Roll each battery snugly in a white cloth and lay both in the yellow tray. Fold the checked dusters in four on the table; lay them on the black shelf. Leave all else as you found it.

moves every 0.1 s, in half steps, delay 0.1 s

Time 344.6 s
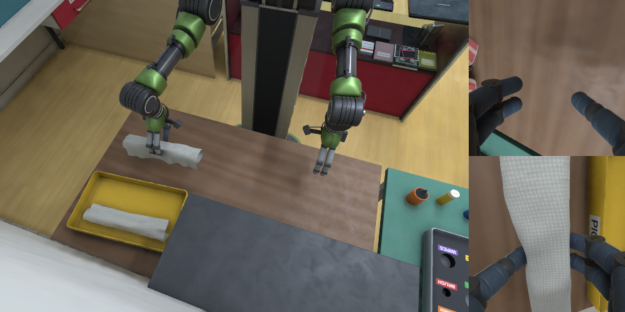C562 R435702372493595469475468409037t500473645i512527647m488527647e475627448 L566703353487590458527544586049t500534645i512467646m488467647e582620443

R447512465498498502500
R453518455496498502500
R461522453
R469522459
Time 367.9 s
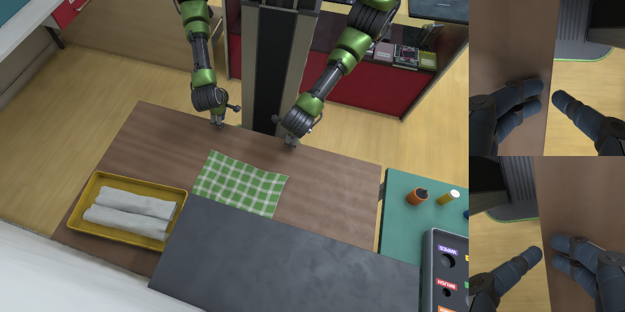C562 R484721412502600505466506406010t500486646i512513647m488513647e467623466 L550722389502600506534494594010t500514645i512487646m488487646e592624425

R497486472500502500500t500497500i500504500m500503500 L489482470500502500500t500503500
R497488468t500497500m500503500 L487484464t500504500i500495500m500495500
R495492462t500496500i500504500m500504500 L485488460t500503500
R495494458 L485494454t500505500i500496500m500496500
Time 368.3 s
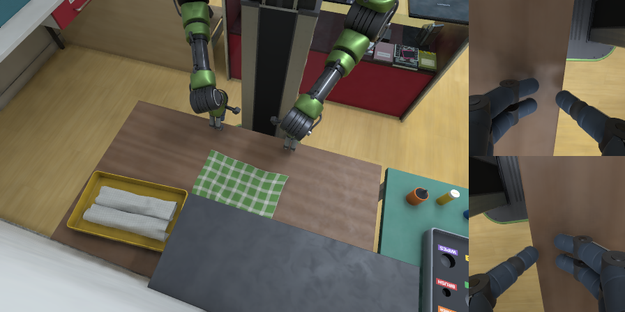C562 R484719408502600505465506407017t500482646i512516647m488516647e468624464 L548719385502600506535494594018t500518645i512483646m488483646e590625424

R495496454t500496500i500504500m500504500 L483496450
R493498454 L483498448t500504500i500496500m500496500
R493498452t500496500i500505500m500504500 L481498446
R493498450 L481498444t500504500i500495500m500496500
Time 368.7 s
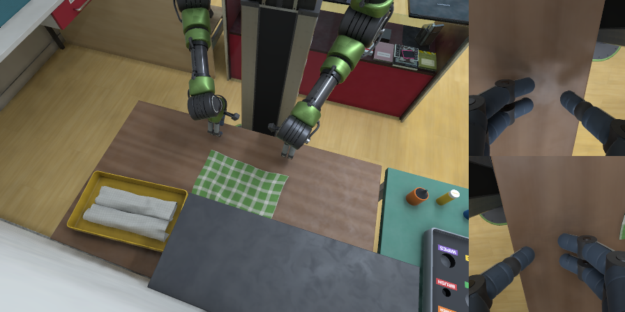C562 R483718400502600505465506407025t500478646i512520647m488520647e469625458 L546718377502600506535494594027t500523645i512479646m488479646e585626419

R495498448t500496500i500505500m500505500 L481498444m500497500
R495498448i500503500 L479498442t500504500i500496500m500496500
R495498448t500496500i500504500m500505500 L479498444t500503500i500497500
R493500448 L479498444t500504500i500496500m500496500
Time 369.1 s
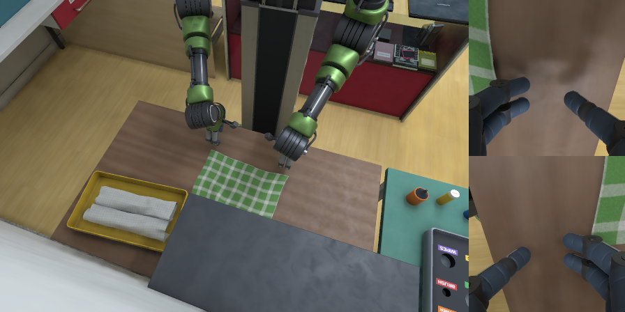C562 R482718392502600505465506407034t500474646i512525647m488525647e470627451 L542718367502600506535494594035t500527645i512474646m488475646e579627412

R493500446t500496500i500504500m500504500 L481502446
R493504448502500500500 L481504448502500500500t500503500i500497500m500497500
R495512456504500500500t500497500i500503500 L483512456
R495520466504500498500 L487518466504502498500
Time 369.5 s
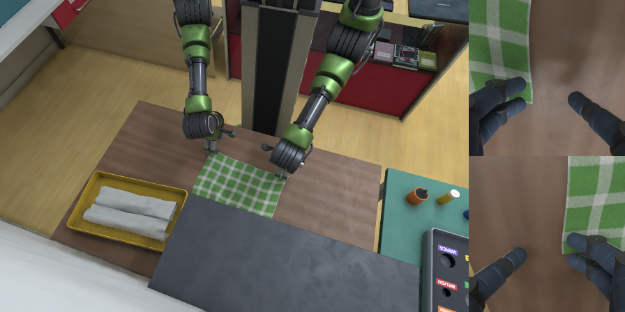C562 R480718383502600506465506407042t500470646i512529647m488529647e470627442 L539718358502600506535494594043t500531645i512471646m488471646e574627404

R498524480 L494522480
R500522492 L498522492
R500514500 L500514500500500500500
hold
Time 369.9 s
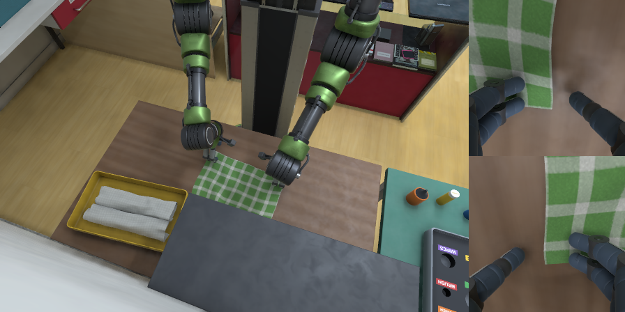C562 R480722379503600508465508407045t500469646i512530647m488530647e470627434 L537722354503600508535491593045t500532645i512470646m488470646e570627397

Ri500501500m500502500
Lm500499501
Rm500502500 L500504502m500499501
Ri500501500 Lm500498501
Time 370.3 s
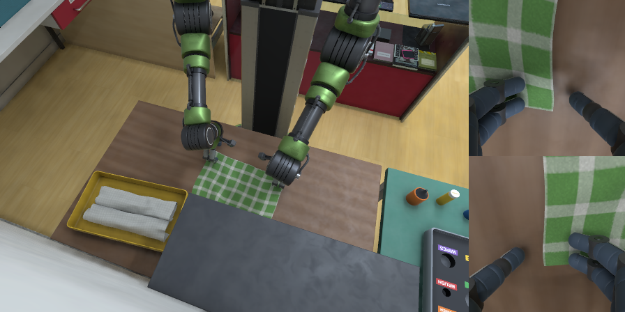C562 R480722379503600507465508407044t500469646i512530647m488529646e470627434 L537722354503600507535492593044t500532645i512470646m488470646e570626397

R502504506m500503501 L502504506i500499501
R502504512 L502504510i500498501
R504504520 L504504518m500497501
R504504528502500500500m500503501 L506504526
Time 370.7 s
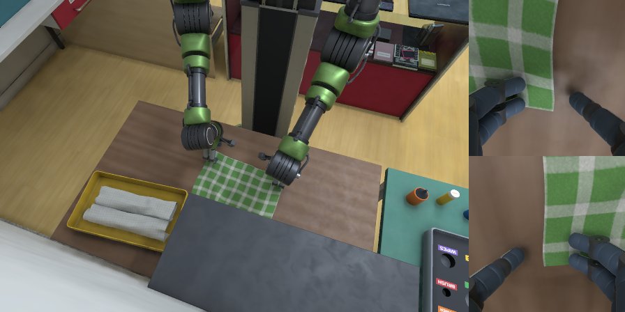C562 R480722379503600507465507407045t500469646i512530646m488530646e470627435 L537722354503600507535492593044t500532645i512470646m488470646e570627397

R507504538 L509504536m500498501
R507504546 L511506544
R507504550 L513506548502498498500m500500501
R509504550m500499501 L513506550m500501501
